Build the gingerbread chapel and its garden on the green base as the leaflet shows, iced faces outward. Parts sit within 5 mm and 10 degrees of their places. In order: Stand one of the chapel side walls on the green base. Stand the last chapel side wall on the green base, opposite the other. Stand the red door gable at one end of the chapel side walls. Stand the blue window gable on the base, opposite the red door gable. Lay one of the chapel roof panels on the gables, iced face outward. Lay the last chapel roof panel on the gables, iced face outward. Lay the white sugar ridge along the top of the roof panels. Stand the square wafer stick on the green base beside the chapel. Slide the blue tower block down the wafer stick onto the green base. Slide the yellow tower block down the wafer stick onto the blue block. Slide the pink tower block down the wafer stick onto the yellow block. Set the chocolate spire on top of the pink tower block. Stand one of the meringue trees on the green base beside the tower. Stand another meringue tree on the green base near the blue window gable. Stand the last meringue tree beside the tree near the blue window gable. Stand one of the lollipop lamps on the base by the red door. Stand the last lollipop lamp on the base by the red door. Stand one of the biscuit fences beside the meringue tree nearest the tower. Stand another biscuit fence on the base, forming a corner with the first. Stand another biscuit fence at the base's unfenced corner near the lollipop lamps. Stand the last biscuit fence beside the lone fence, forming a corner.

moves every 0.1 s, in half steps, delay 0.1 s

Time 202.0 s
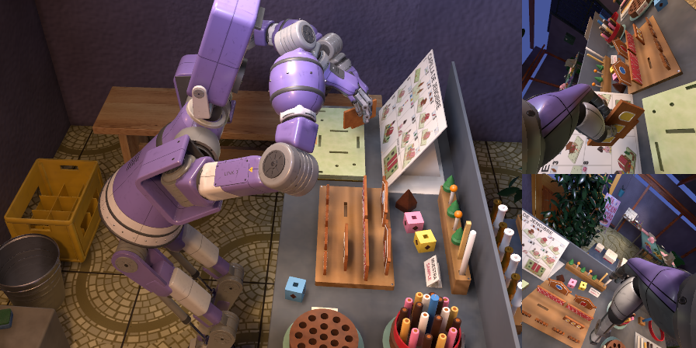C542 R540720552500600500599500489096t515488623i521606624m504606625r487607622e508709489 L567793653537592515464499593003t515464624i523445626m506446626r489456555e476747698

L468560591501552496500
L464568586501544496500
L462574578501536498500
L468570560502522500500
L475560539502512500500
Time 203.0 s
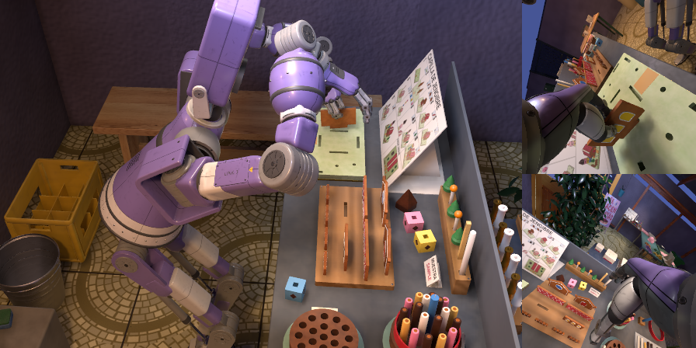C542 R540720552500600500599500489096t515488623i521606624m504606625r487607622e508709489 L555818683542591496511499599003t515464624i523445626m506446626r489456555e473750698

hold
L501500498498504500500
L500502494498508499500
L500506492497508497500
L502508491497508497500t500489497m500507496
L501508496
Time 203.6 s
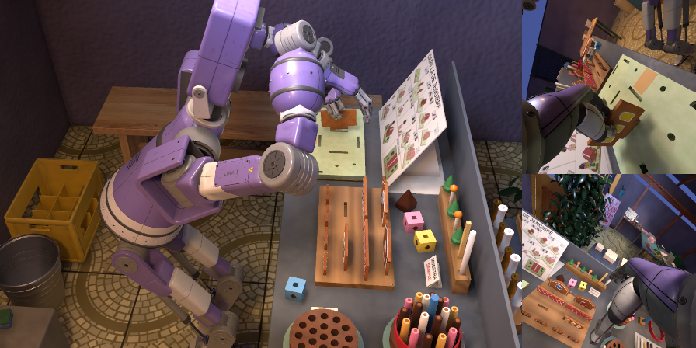C542 R540720552500600500599500489096t515488623i521606624m504606625r487607622e508709489 L555818682543590493515501599003t515464624i523445626m506446626r489456555e474750698

L498508499500502500500
L500508500500502502500
L502508500501500506500
L504508499502500508500
L506508499501500510500
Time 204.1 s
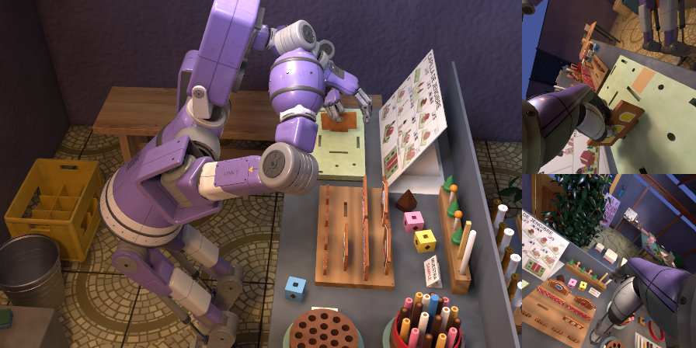C542 R540720552500600500599500489096t515488623i521606624m504606625r487607622e508709489 L555821681542591492517501598003t515464625i523445626m506447625r489456555e476750698

L506510499500500508500
L504510501501500506500
L502506500501500504500
hold
hold
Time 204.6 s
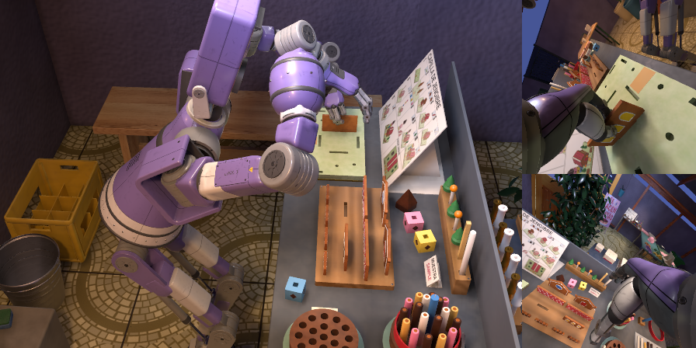C542 R540720552500600500599500489096t515488623i521606624m504606625r487607622e508709489 L556823681536593492518502598003t515464625i523445626m506447625r489456555e481751697

Lt500490496i500505498m500506497
L500498500t500495499i500502499m500503499
Lt500501500i500499500m500499500
Lt500501500
Lt500501500i499498500m500498500
Lt500502500i499498500m500498500
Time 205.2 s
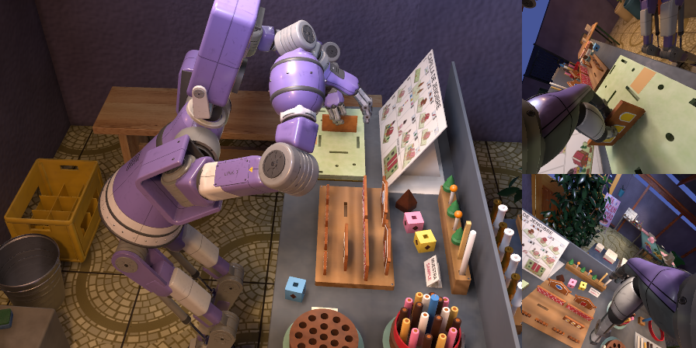C542 R540720552500600500599500489096t515488623i521606624m504606625r487607622e508709489 L556823681536593492517502598006t515466625i524444626m507445626r489456555e481751697

Lt500504500i500496500m500496500
Lt500508500i500490500m500490500r500502504
Lt500505500i501491500r500501505
Lr501503507
Lr501502507
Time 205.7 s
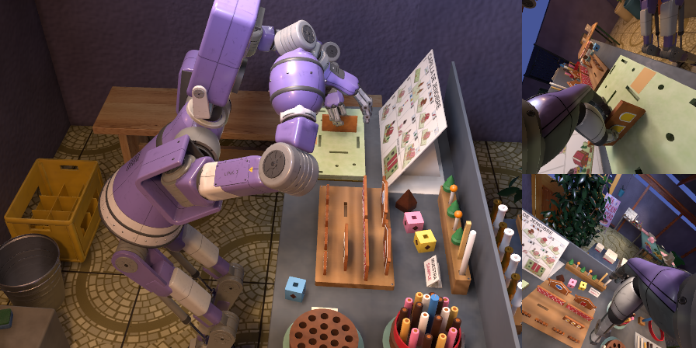C542 R540720552500600500599500489096t515488623i521606624m504606625r487607622e508709489 L556823681536593492517502598022t515472625i523435626m507436626r489458558e481751697

L498498500
L492480502
L486462502r500500501
L482454494
L482456480500502500500
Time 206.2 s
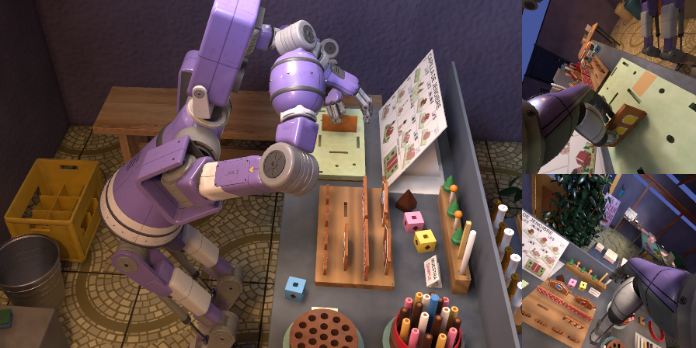C542 R540720552500600500599500489096t515488623i521606624m504606625r487607622e508709489 L555818681536593492517502598024t515473625i524433626m507434626r490460565e478750697

L486466439500508500500
L489480400500516502500
L491490378500528502500
L494494373498540500500
Re500500502 L496496373498548500500e566498483
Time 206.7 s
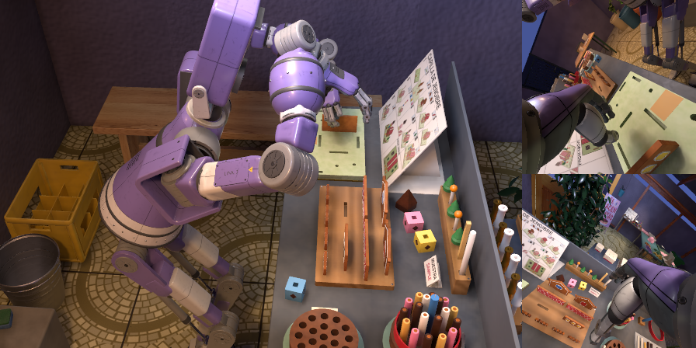C542 R540720552500600500599500489096t515488623i521606624m504606625r487607622e508709489 L551811662534593489529501596024t515473625i524433626m507434626r490460566e475749698

L498498372500550500500
L498496372500550500500
L497502375500550502500
L499500374500552500500
L498500372500552500500e604498430
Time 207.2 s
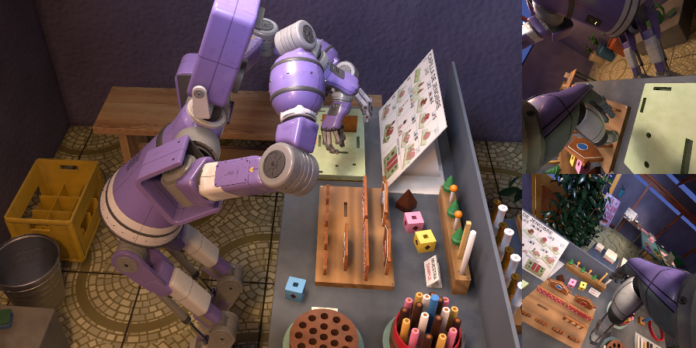C542 R540720552500600500599500489096t515488623i521606624m504606625r487607622e508709489 L550810623524594474572501569024t515473625i524433626m507434626r490460566e502750687

L499502374500550500500e601496418
L500502372500550500500e597500405
L498504370500552500500e593504389
L500504370500550500500e582506378
L500506370501550498500e572508364
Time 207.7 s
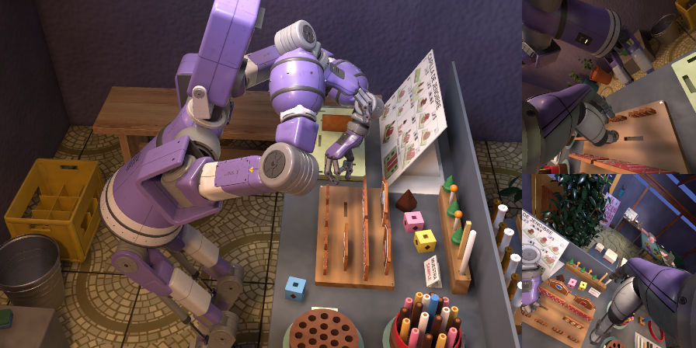C542 R540720552500600500599500489096t515488623i521606624m504606625r487607622e508709490 L549811592510594467595501532024t515473625i524433626m507434626r490460566e524749666

L498506372501548498500e556510357
L496510373500540500500e540512358
L497512377500528500500e524514362
L497518400500516498500e509516390
L495520425500508498500e500514421
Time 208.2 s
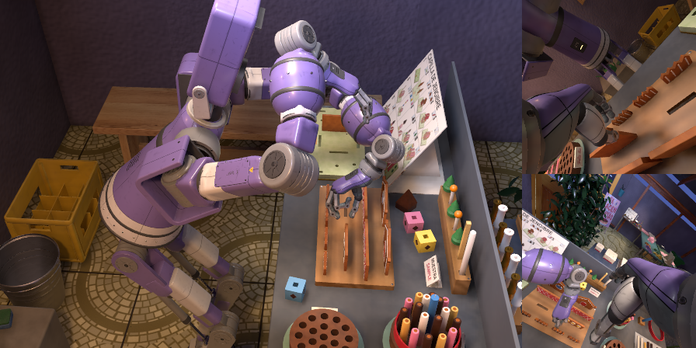C542 R540720552500600500599500489096t515488623i521606624m504606625r487607622e508710490 L548813557497594466600501493024t515473625i524433626m507434626r490460566e538752628

L499514463500502498500
hold
hold
hold
L500516494
